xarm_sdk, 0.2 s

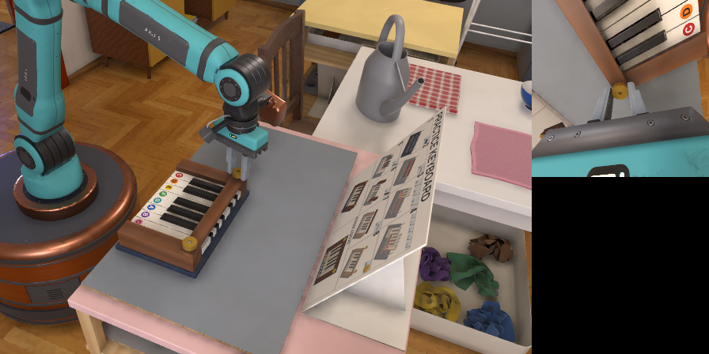R 774 -34 91, 0 0 -100, -99 13 0, 27. Camera 1153 -713 731, -32 70 -64, 88 47 8
arm.set_servo_cartesian([774.4, -33.6, 91.1, 179.9, 0.1, -97.6])
arm.set_gripper_position(207)

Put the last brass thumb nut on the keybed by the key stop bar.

arm.set_servo_cartesian([774.2, -33.0, 90.8, 179.8, 0.1, -132.6])
arm.set_gripper_position(1)
